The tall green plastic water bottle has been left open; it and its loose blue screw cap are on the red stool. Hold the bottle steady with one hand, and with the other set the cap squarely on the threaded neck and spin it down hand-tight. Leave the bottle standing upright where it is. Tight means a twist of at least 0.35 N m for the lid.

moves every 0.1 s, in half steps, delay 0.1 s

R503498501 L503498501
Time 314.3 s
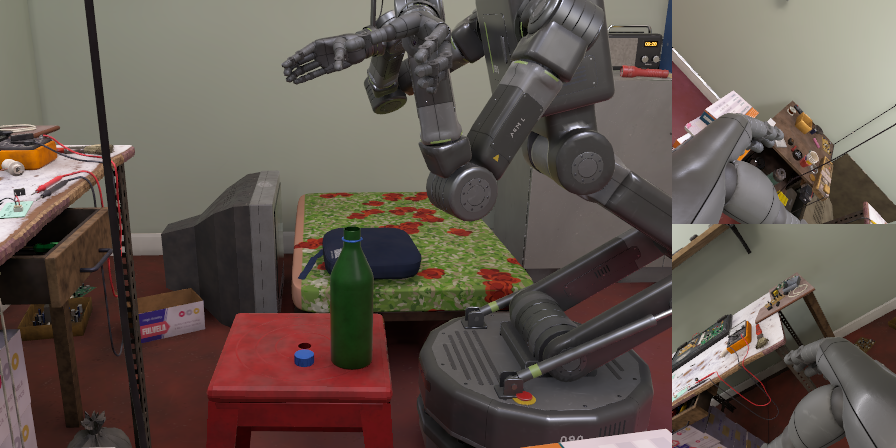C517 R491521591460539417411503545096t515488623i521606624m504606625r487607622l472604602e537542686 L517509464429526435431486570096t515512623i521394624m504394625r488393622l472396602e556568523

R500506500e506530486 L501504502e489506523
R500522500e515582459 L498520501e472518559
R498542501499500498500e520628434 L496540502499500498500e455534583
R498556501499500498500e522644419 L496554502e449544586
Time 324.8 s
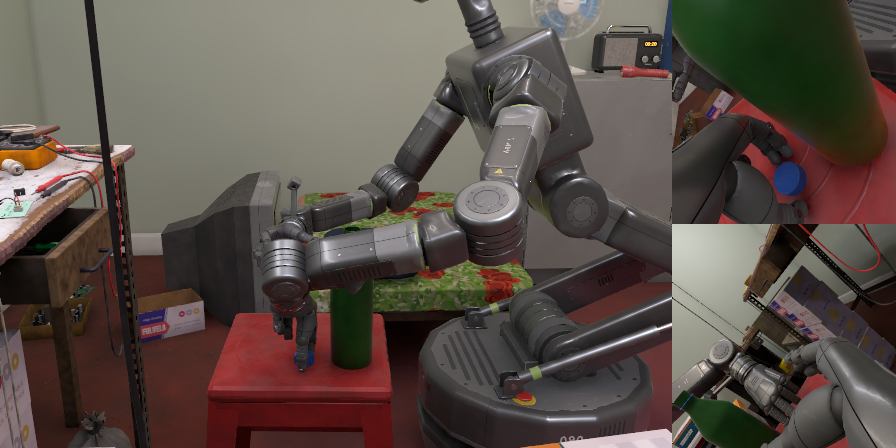C517 R483603546550500414414499450096t515488623i521606624m504606625r487607622l472604602e540598648 L488635501500600500493500400046t515484624i524423625m506422625r490460566l479461559e556567473

hold
Lt500496500i500504500m501504500
Li500505500m501505500
Lt500496500i500505500m500505500
Lt500496500i500505500m500505500
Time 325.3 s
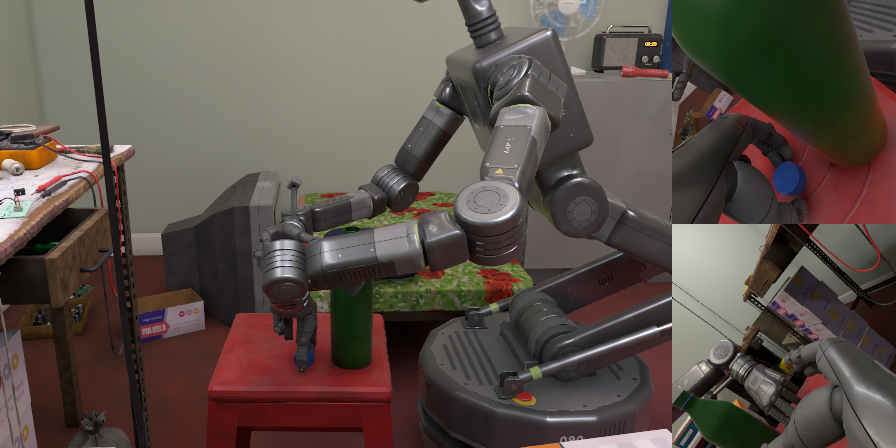C517 R483603546550500414414499450096t515488623i521606624m504606625r487607622l472604602e540598648 L488635501500600500493500400041t515481624i524426625m507425625r490460566l479461559e557567473

Lt500496500i500505500m500505500
Lt500496500i500505500m500505500
Lt500496500i500505500m500505500
Lt500496500i500505500m500505500
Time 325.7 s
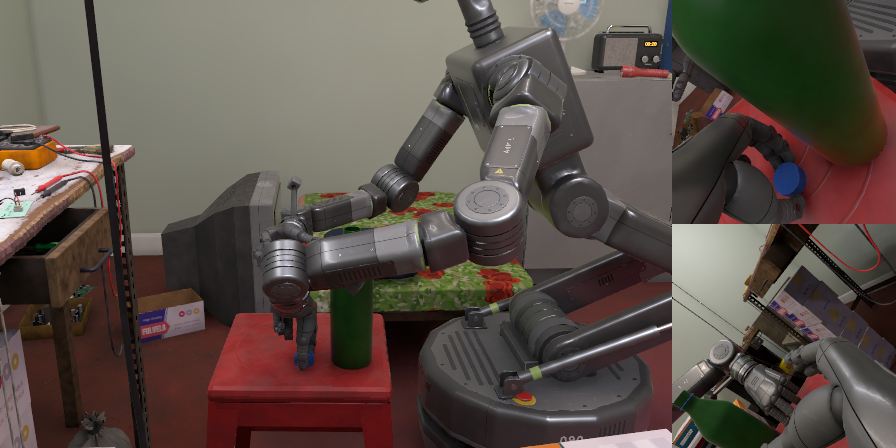C517 R483603546550500414414499450096t515488623i521606624m504606625r487607622l472604602e540598648 L488635501500600500493500400031t515478624i524432625m506431625r490460566l479461559e557567473

Lt500501500i500503500m500501500
Lt500490498i499504499m500504498r500500499
Lt502478494i498509497m499509496r500500497l500500498
Lt503466488i498514495m499514494
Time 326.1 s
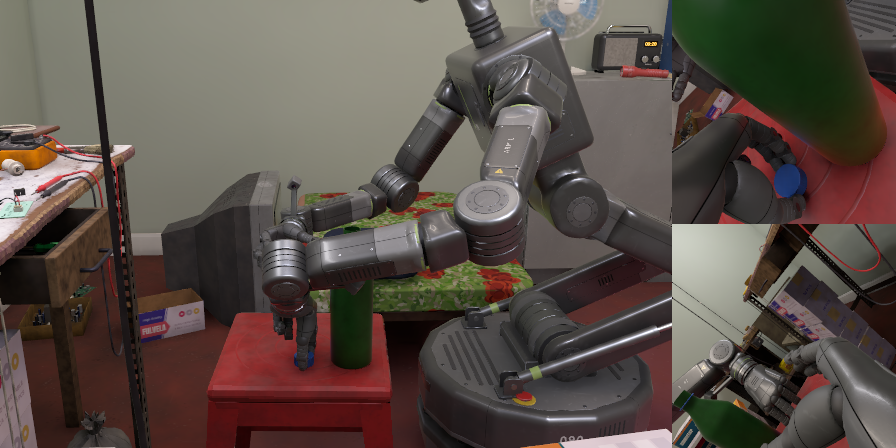C517 R483603546550500414414499450096t515488623i521606624m504606625r487607622l472604602e540598648 L488635501500600500493500400028t515478625i524434626m506434625r490460566l479461559e556567473

L501488502i498515495m499514494r500500497l501500497
L501462502i498517495m500516494r500500497
L500430500r500500497l501499498
L501402502498502501500i498517494r500500497l500500498
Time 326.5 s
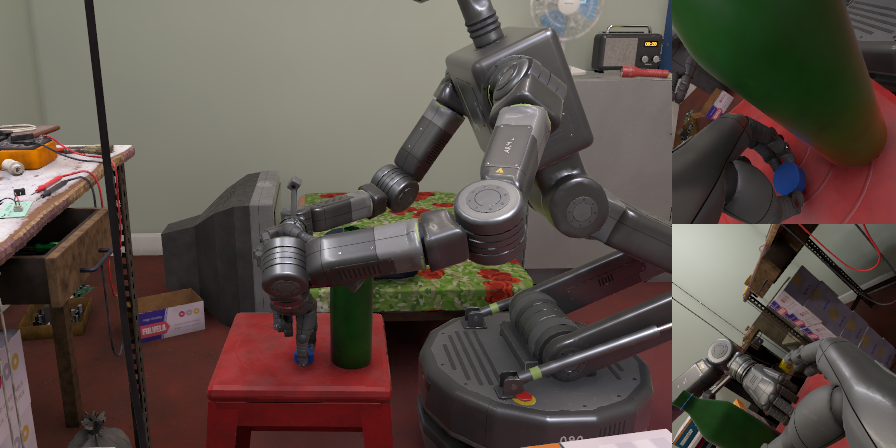C517 R483603546550500414414499450096t515488623i521606624m504606625r487607622l472604602e540598648 L488633501500600500493500400025t516474624i524434625m506434625r490460563l479461556e557566472

R505498493 L501386502496506502500
R517500471 L502378504494512505500m499516493r500500497l500500498
R531502446e505502470 L502376504491518509500
R543502429e501498466 L502374504490520512500
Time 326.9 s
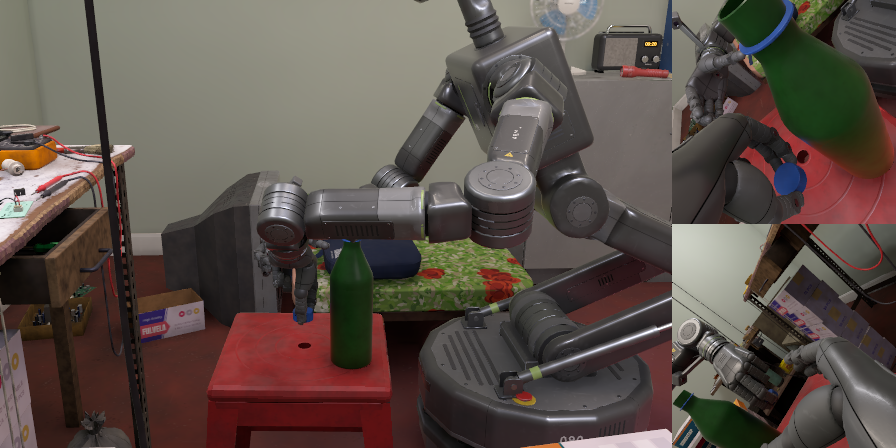C517 R484603544550500414414499450096t515488623i521606624m504606625r487607622l472604602e541598647 L488612501498600498489498401025t515475624i525435625m507435625r490460560l479460554e558558468

R545504421e495494467 L504376503490520512500t503468488r500499498l500499498
R548504418499502503500e492488462 L504380503492520511500
R552506411e490486454 L508380503489520510500
R552504411e491484446 L525386505489520510500r499499499l500499499
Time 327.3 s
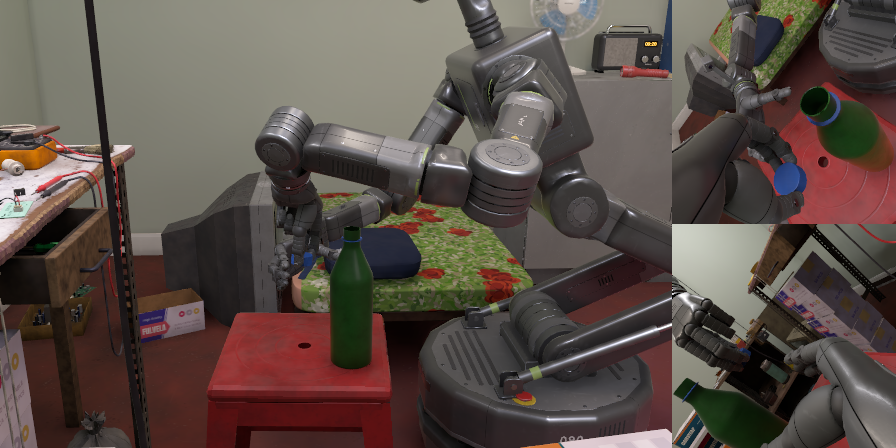C517 R493604528550500414414498450096t515488623i521606624m504606625r487607622l472604602e540598640 L488587501489599492476489404024t515475624i525435625m506435625r490459557l478459552e556550465

R552504411e495484440 L551402508489520510500
R548502418e501484439 L583442510490520512500
R544500427e504484442 L599486511491520509500r500498499
R538498438e507486447 L589520511492516506500
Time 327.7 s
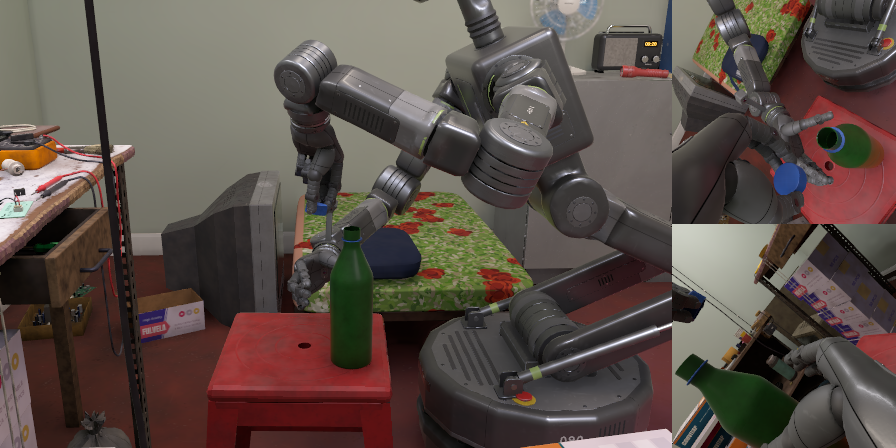C517 R502606510550500413413498450096t515488623i521606624m504606625r487607622l472604602e540595629 L496568502479597487464480409024t515475624i525435625m506435625r490458556l478458551e560543462

R531496451e507486456 L558532509496510504500
R523498461e510488462 L530524505
R517498471e511492468
R511496486e508496480
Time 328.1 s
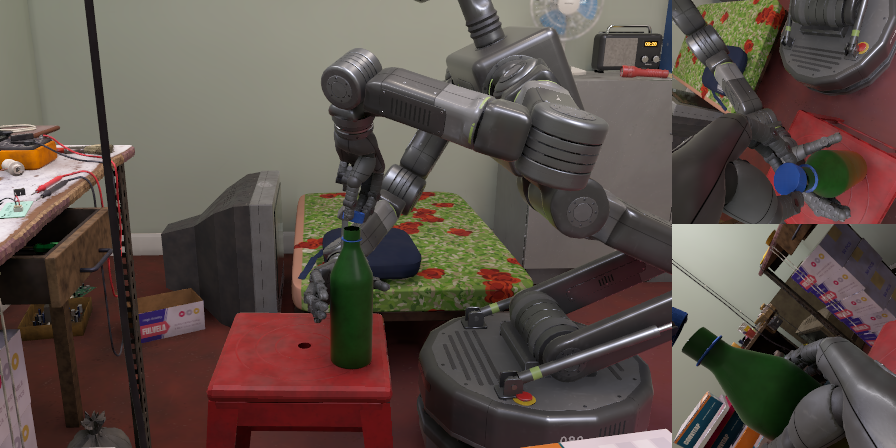C517 R509606499550500413413498450096t515488623i521606624m504606625r487607622l472604602e541592620 L509573503474595484458474413024t515475624i525435625m506435625r490457556l478458551e574537458

Re503498492
hold
R501498502
hold
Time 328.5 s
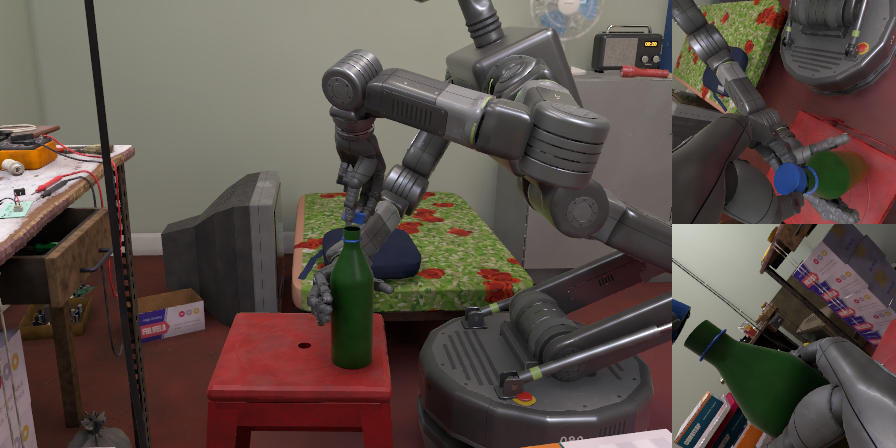C517 R510606497550500413413498450096t515488623i521606624m504606625r487607622l472604602e542592618 L509573503475596485458475413024t515475624i525435625m506435625r490457556l478458551e574536458

Ri500499500m500499500r500499500l500499500
Ri500495501m500495500r500495500l500497502
Ri500495501
Ri500493501m500495500r500495500
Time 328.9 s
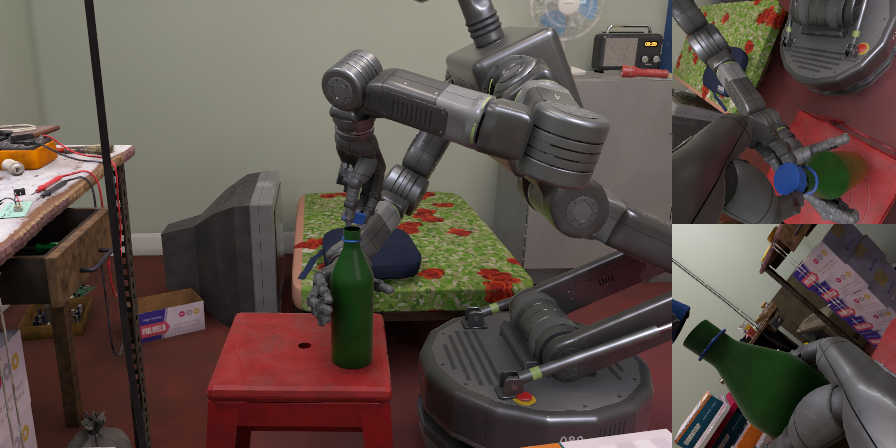C517 R510606497550500413413498450096t515488623i521603625m504605625r488605622l472603603e542592618 L509573503475596485458475413024t515475624i525435625m506435625r490457556l478458551e574537458

Ri500494500m500495500r500495500l500498501
Ri500495500m500495500r500495500l500497502
Ri500496500m500495500r500495500
Ri500495500m500495500r500495500l500498501
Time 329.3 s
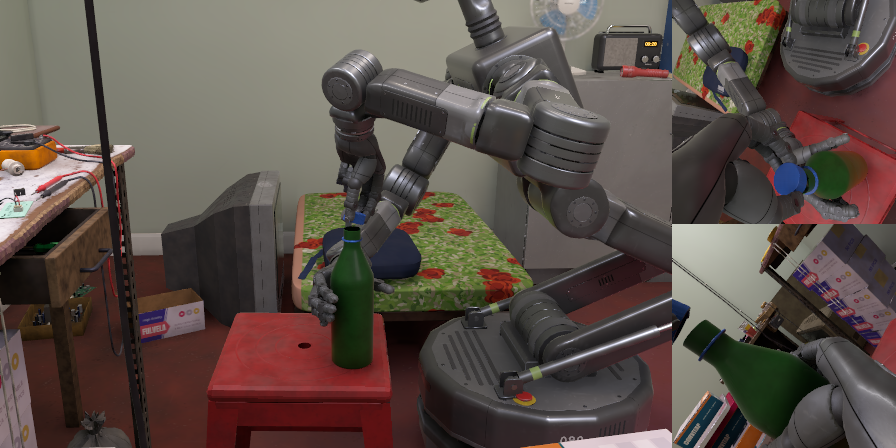C517 R510606497550500413413498450094t515487623i521595625m504598625r488598622l472600605e542592618 L509573503475596485458475413024t515475624i525435625m506435625r490457556l478458551e574537458

Ri500495500m500495500r500495500l500495502
Ri500495500m500495500r500495500l500495502
Ri500495500m500495500r500495500l500495502
Ri500495500m500495500r500495500l500494501
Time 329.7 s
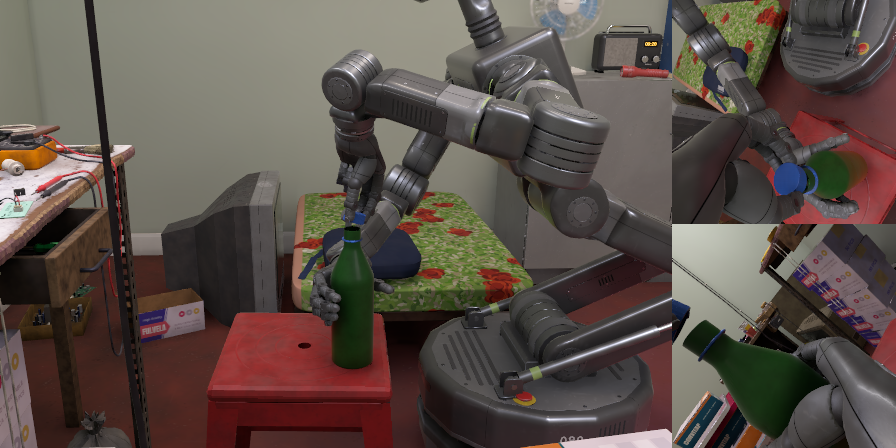C517 R510606497550500413413498450088t515487623i521590625m504592625r488592622l472592608e542592618 L509573503475596485458475413024t515475624i525435625m506435625r490457556l478458551e574537458

Ri500495500m500495500r500495500l500499500
Ri500495500m500495500r500495500l500501500
Ri500495500m500495500r500495500
Ri500495500m500495500r500495500
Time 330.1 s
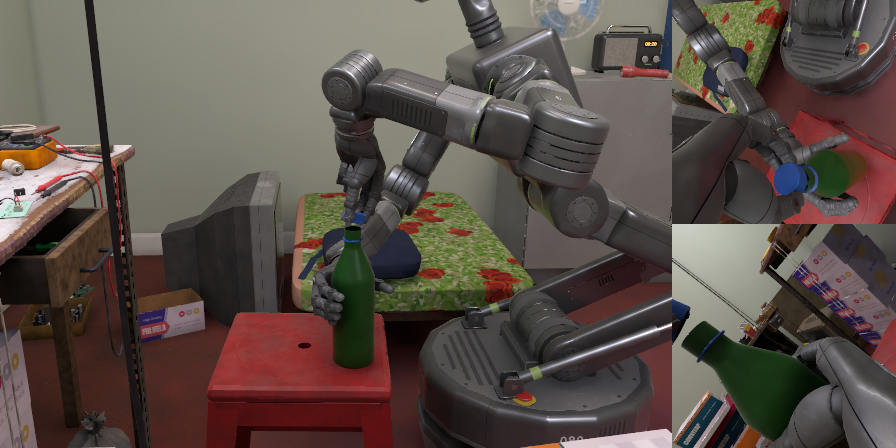C517 R510606497550500413413497450083t516486622i521583625m504586625r488586622l473587610e542592618 L509573503475596485458475413024t515475624i525435625m506435625r490457556l478458551e574537458

Ri500495500m500495500r500495500
Ri500495500m500495500r500495500
Ri500495500m500495500r500495500 Lt504468488
Ri500495500m500495500r500495500
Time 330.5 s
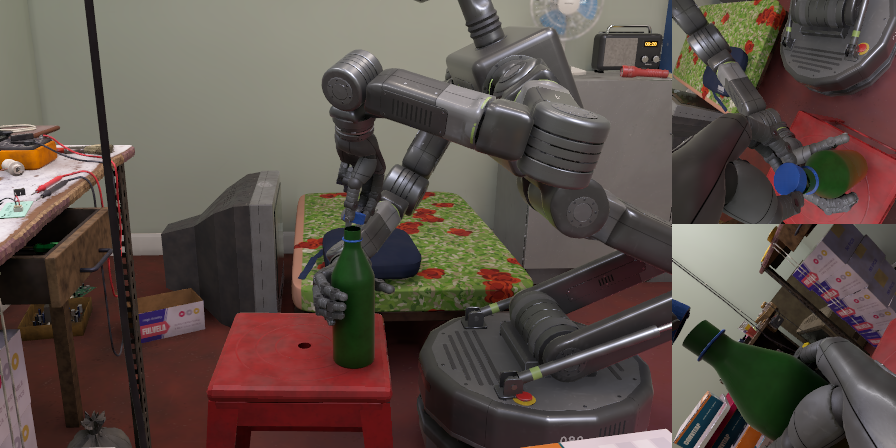C517 R510606497550500413413498450077t516487623i521577625m504580625r488579622l473589609e542592618 L509573503475596485458475413024t515475624i525435625m506435625r490457556l478458551e574537458

Ri500495500m500495500r500495500
Ri501500500m500495500r500495500
Ri500501500m500495500r500495500
Rm500495500r500495500
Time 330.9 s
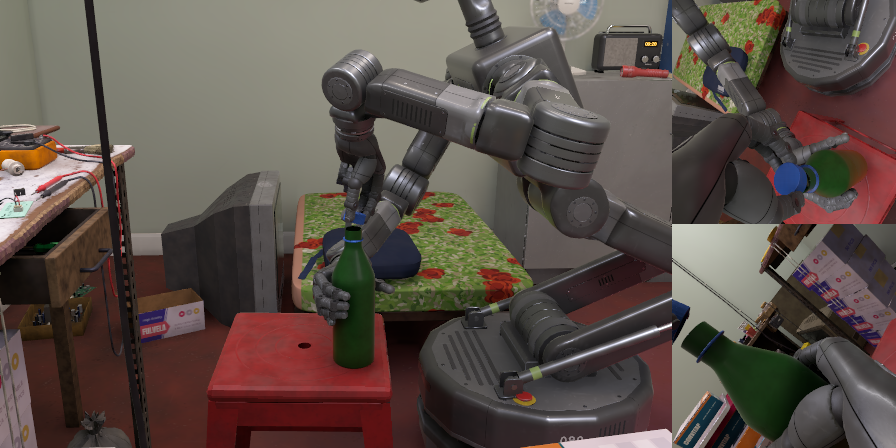C517 R510606497550500413413498450072t515487623i521573626m504573625r488573622l473589609e542592618 L509573503475596485458475413024t516475624i525435625m506435625r490457556l478458551e574537458

Rm500495500r500498500
Rm500495500r500501500
Rt500515504i500495499m500498499r500498499
Rt500529505i500488498m500496498r500496499
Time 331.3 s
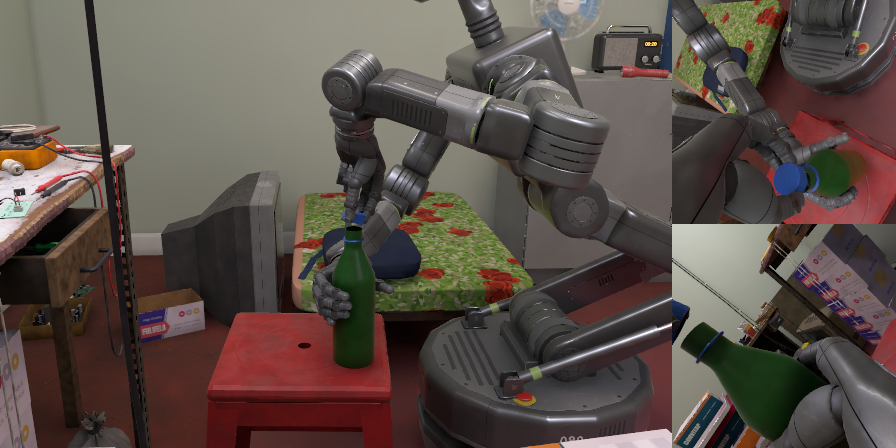C517 R510606497550500413413498450070t515487623i521574626m504569626r488571622l473589609e542592618 L509573503475596485458475413024t516475624i525435625m506435625r490457556l478458551e574537458

Rt500541503i500482496m500492496r500495499l499500500
Ri499481495m500488495r500493498
Rt499529500
Rr501493498l500501500
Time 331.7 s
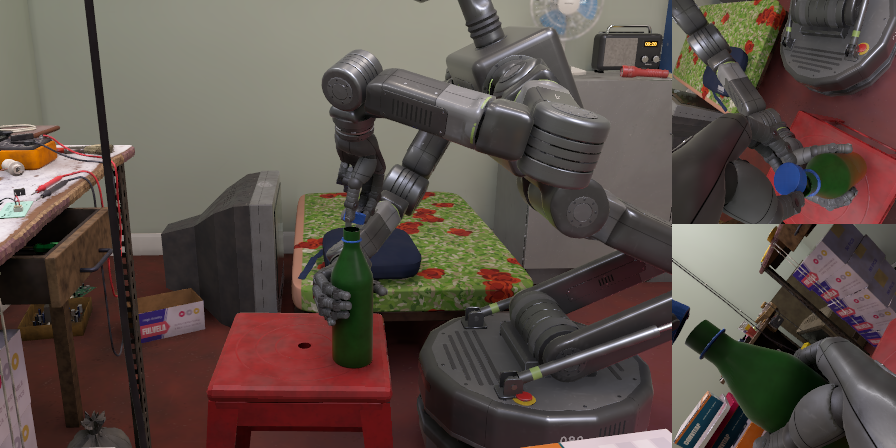C517 R510606497550500413413498450050t516505626i521571625m504569625r487571622l472588610e542592618 L509573503475596485458475413024t516475624i525435625m506435625r490457556l478458551e574537458

Ri500484496
hold
hold
Rt498523499l500499500 L500504500505500493500
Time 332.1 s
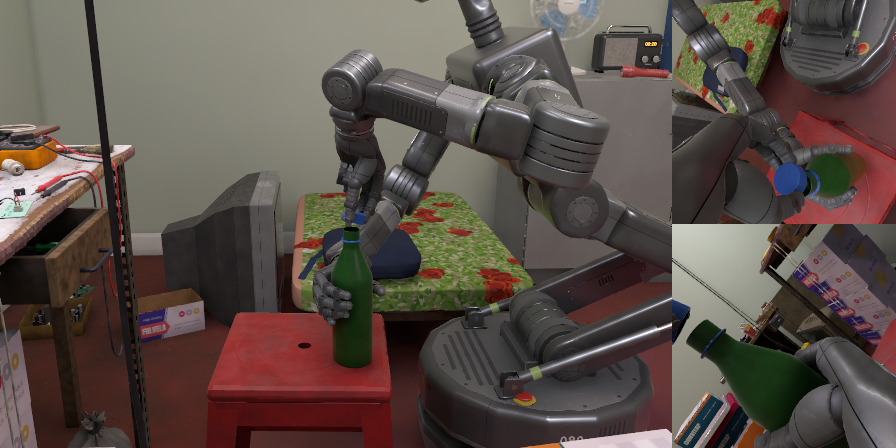C517 R510606497550500413413498450048t516506627i521570624m504568625r488570621l472589609e542592618 L509573503475596485458475413024t516475624i525435625m506435625r490457556l478458551e574537458

L498510496509500487500
L497512495509500487500
Rt498522500i500485497m501490497l500499500 L498506496505500493500
L496502497
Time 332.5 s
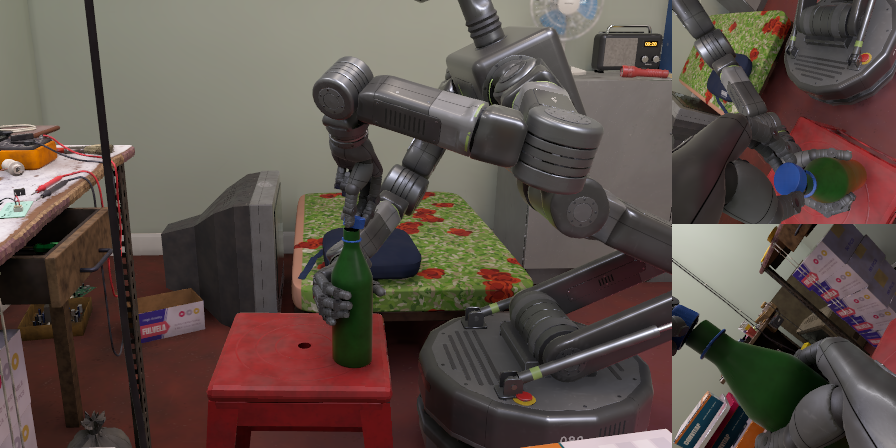C517 R510606497550500413413498450046t516508626i521570624m504568625r488570621l472588609e542592618 L509575503481598489456482412024t516475624i525435625m506435625r490457556l478458551e572538458

L495500498499500498500
L494498496502500495500
L495498498504500491500
L495498498510500484500
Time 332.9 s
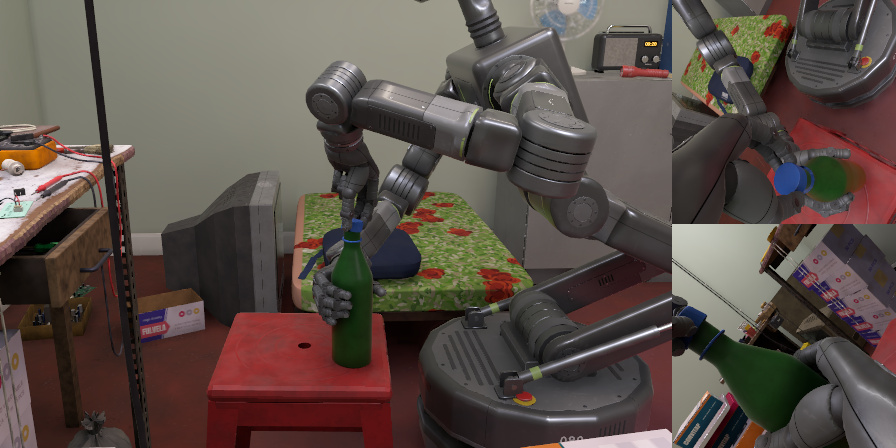C517 R510606497550500413413498450048t515506626i521570625m504568625r488570621l472587609e542592618 L508576502484598491456485412024t516475624i525435625m506435625r490457556l478458551e570540459

L495500498513500478500
L496504500512500479500
Rt498522499m500491496r500495499l500499500 L498508501506500486500
L503508501504500494500
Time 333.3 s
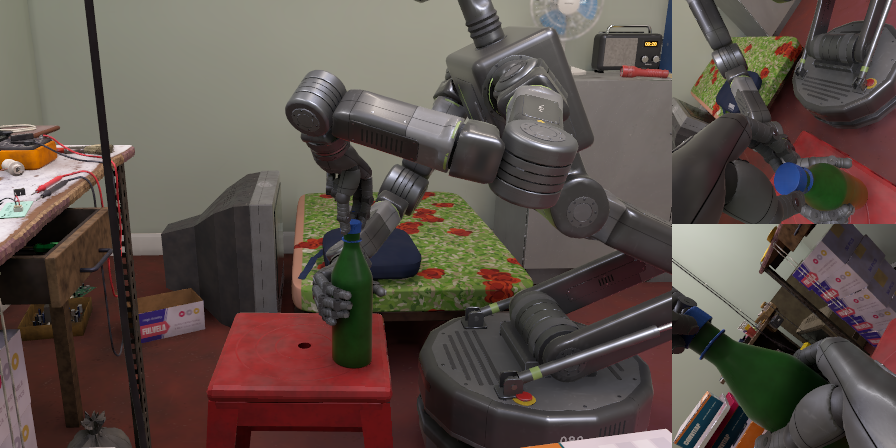C517 R510606497550500413413498450048t516506627i521570625m504568625r488570621l472587609e542592618 L507576502497600499455498411024t516475624i525435625m506435625r490457556l478458551e565544461

L504510503
L503506501i496517494
hold
hold
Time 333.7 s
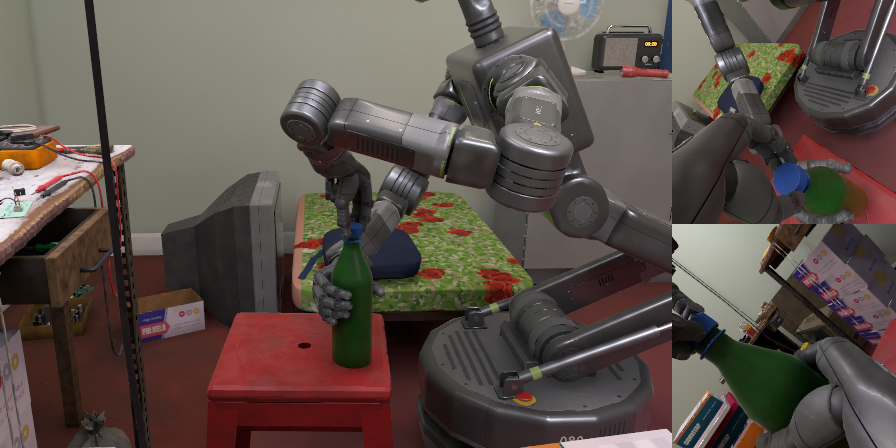C517 R510606497550500413413498450046t515508626i521570625m504568625r488570621l473586609e542592618 L508578502500600501454501411024t516474624i525435625m506435625r490457556l478458551e565545461

L500502500498524501500
L500502500498548501500e459514516
L501502502498562501500e453502517
L501502502498562501500t501469488m500514494e458472510
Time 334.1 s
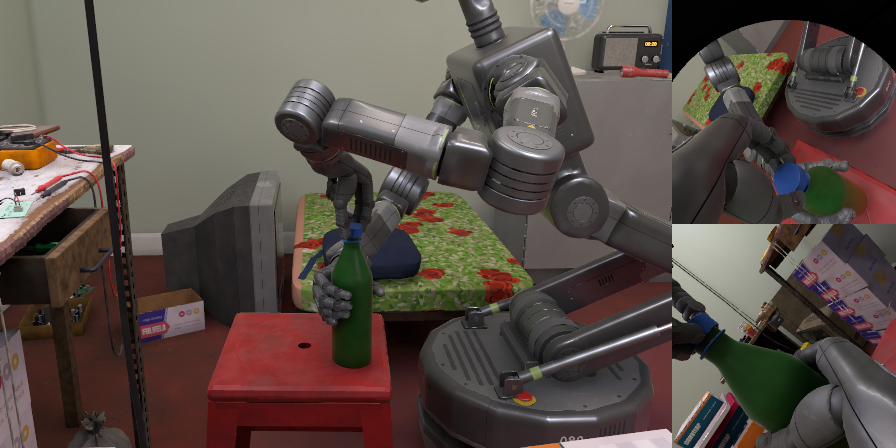C517 R510606497550500413413498450046t515508626i521570625m504568625r488570621l473586609e542592618 L508578502500600501442500419024t517475624i523435625m506435625r490457556l478458551e561546463

L501502502498562501500e462446505
L500502500500562500500e467434505
L502502499500562500500e468434507
L502502499498568501500t500469488e466432513
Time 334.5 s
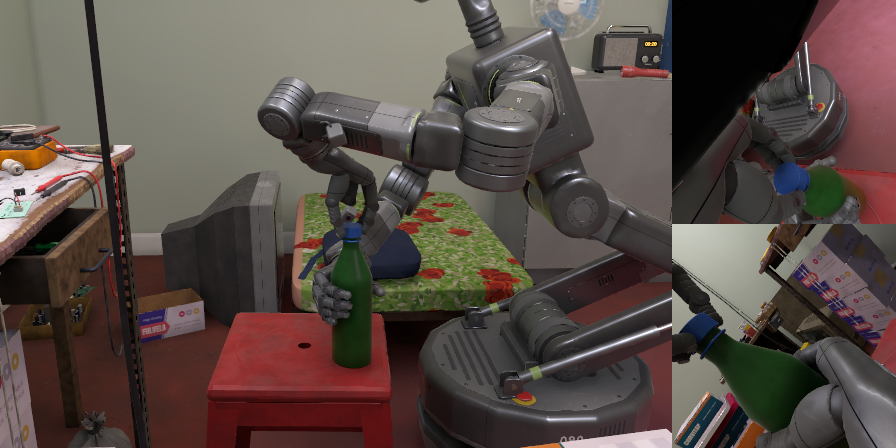C517 R510606497550500413413498450046t515508626i521570625m504568625r488570621l473586609e542592618 L508578502500600501413500450024t517474624i523435625m506435625r490457556l478458551e553537464

L500502500498578501500e464430518
Rt499521500i499486496m500492497l500499500 L500500500500590500500e464428522
L503500501500602500500e471438522
L501500502498610501500e477446521
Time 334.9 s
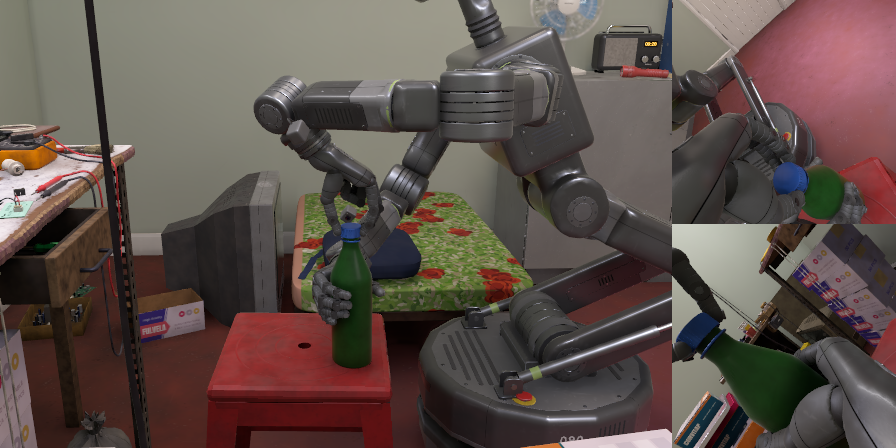C517 R510606497550500413413498450046t515508626i521570625m504568625r488570621l473585609e542592618 L508578502500600500400500501024t517474624i523435625m506435625r490457556l478458551e547523467

L501500502498616501500e487442518
L501500502500618500500t500469488e497444513
L503500501500616500500
L501500502500616500500e528486488
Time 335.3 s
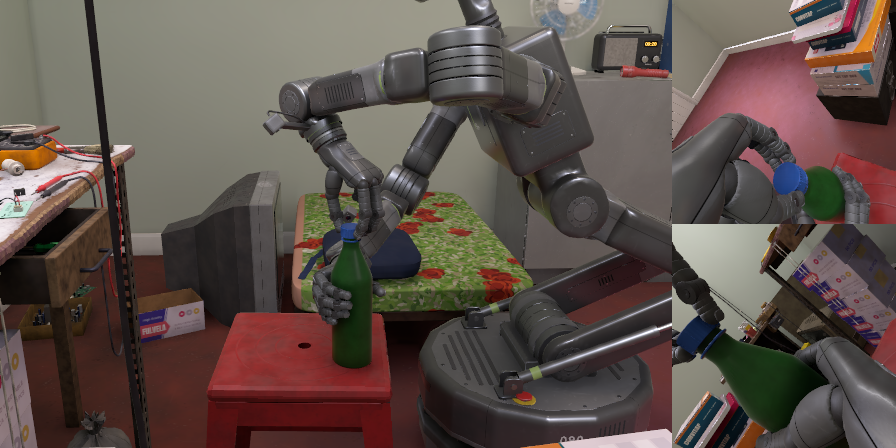C517 R510606497550500413413498450047t515507626i521570624m504568625r488570621l473585609e542592618 L508578502500600500429500570024t516474624i523435625m506435625r490457556l478458551e544512471

L501500502500614500500
L501500502500614500500
Rt500522500i500487497r500495500l500499500 L503500501498614501500
L503498501498606501500
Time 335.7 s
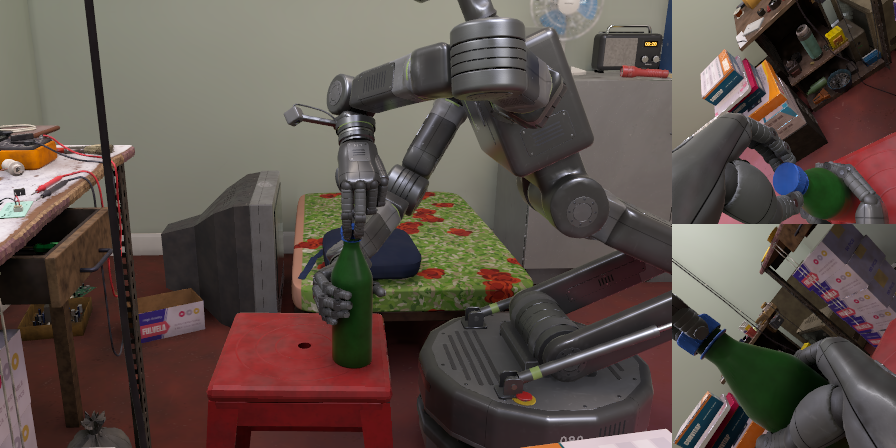C517 R510606497550500413413498450047t515507626i521570624m504568625r488570621l473585609e542592618 L508579502500600501502499600024t515474624i523435625m506435625r490457556l478458551e553512466

L503498501498570501500
Rr500494499
L501498502500506500500
hold
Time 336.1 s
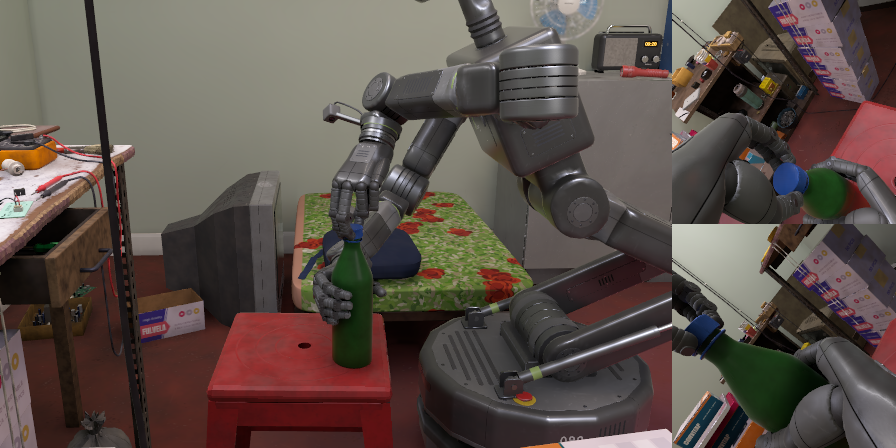C517 R510606497550500413413498450047t515506626i521570625m504568625r487569622l473584610e542592618 L508579502500600500550500586024t515474624i523435625m506435625r490457556l478458551e565518460

Rm501492498r501493498l500499500
hold
hold
Lt501476493i498513496m500511496
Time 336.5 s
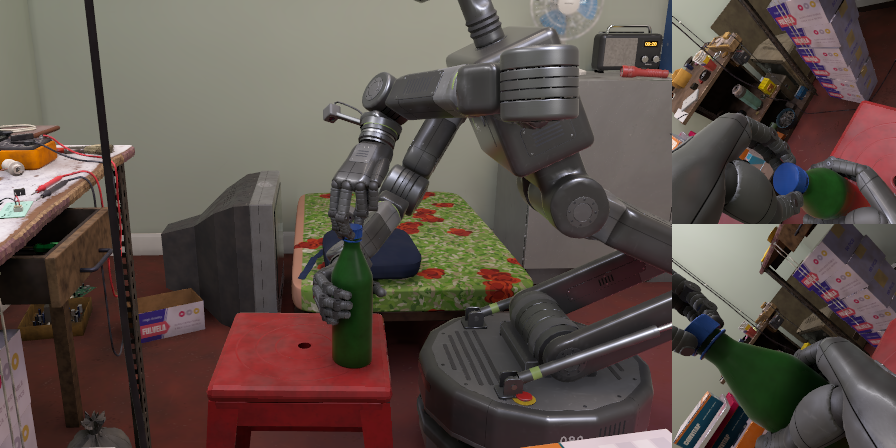C517 R510606497550500413413498450047t515506626i521570625m504568625r487569622l472583610e542592618 L508579502500600500551500586024t515474624i523435625m506435625r490457556l478458551e566518460

Lt500492498i499504499m500504499
Lt500501500i500499500m500499500
Lt500501500i500499500m500499500
Lt500501500i500498500m500498500
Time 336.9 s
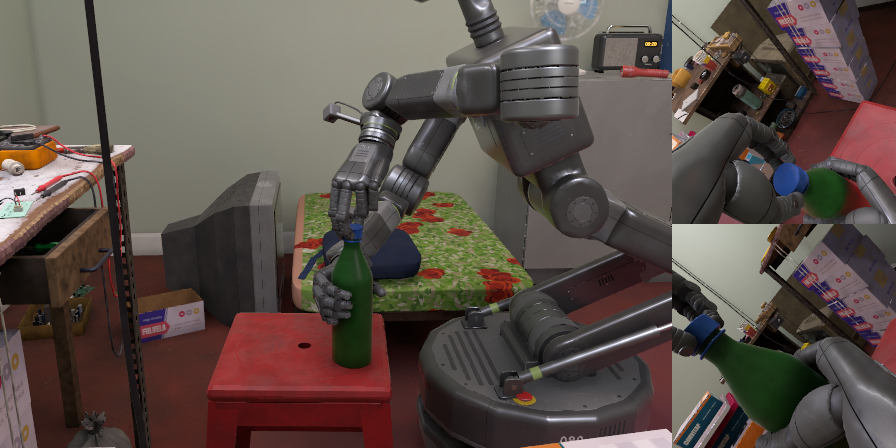C517 R510606497550500413413498450047t515506626i521570625m504568626r488569622l472583610e542592618 L508578502500600500551500586027t515476624i523434625m506434625r490457556l478458551e566518460

Lt500502500i500498500m500498500
Rt501522500i499488498m500493497r500494499 Lt500505500i500494500m500494500r500501501l500501501
L501498502t500506500i500492500m500493500r500501502
Lt500504500i500494500r500502506l501502505
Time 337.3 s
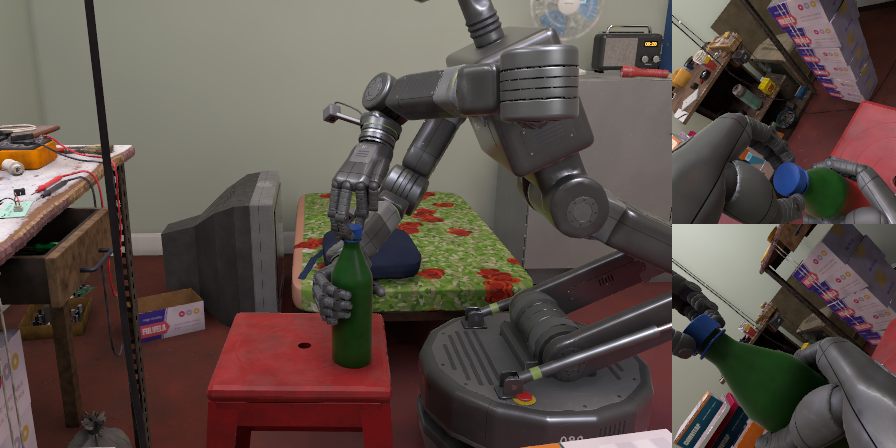C517 R510606497550500413413498450048t515506626i521570625m504568626r487569622l472583610e542592618 L508579502500600500551500586033t515479624i524431625m506430625r490457556l478458551e566518460

Lt500501500r500501504l501501504
L501498502500494500500r500503504
L501498502500458500500r500501505l500501504
L501498502500420500500
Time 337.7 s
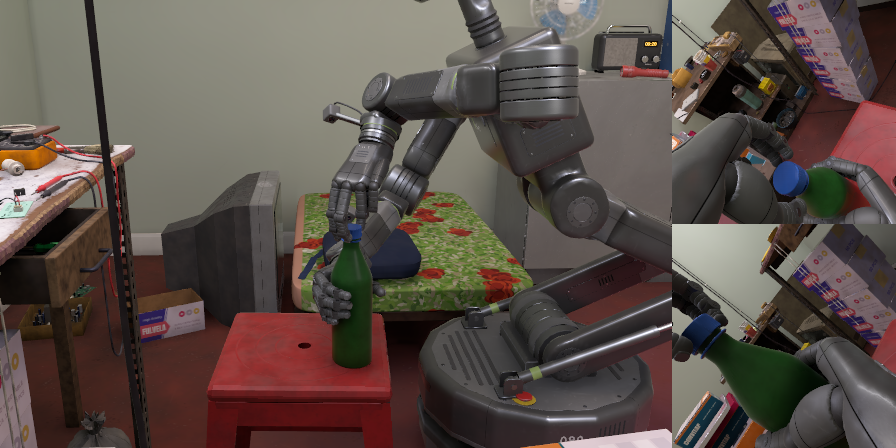C517 R510606497550500413413497450048t515507626i521571625m504568625r487569623l472583610e542592618 L508579502500600500550500587042t515482624i524425625m506425626r490459561l478460555e565518460

L499496503498398501500l501501503
L501496502500394500500
L503496501500394500500r500500501e446492530
L503498501500394500500e459484525
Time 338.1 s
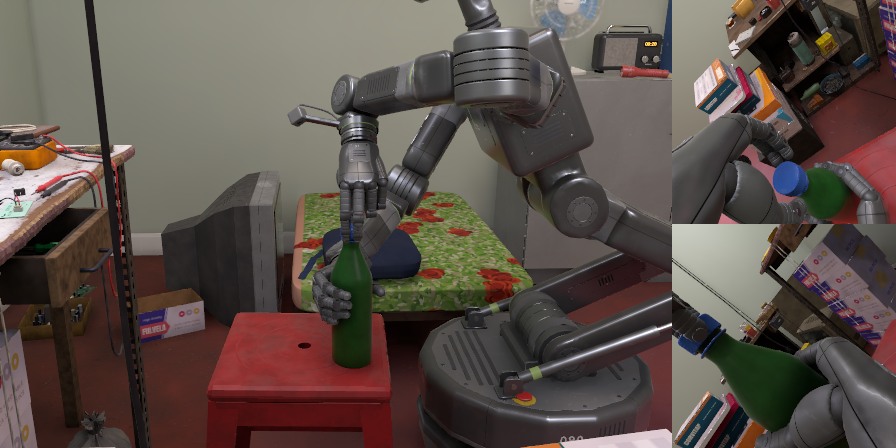C517 R510606497550500413413497450048t515507626i521571625m504568625r487569623l472583610e542592618 L508579502500600500490500599042t515482624i524425625m506425626r490460565l479461559e551513467

L501498502498396501500e469482522
L501496502500396500500
L501496502500394500500e491502504
L503498501500394500500
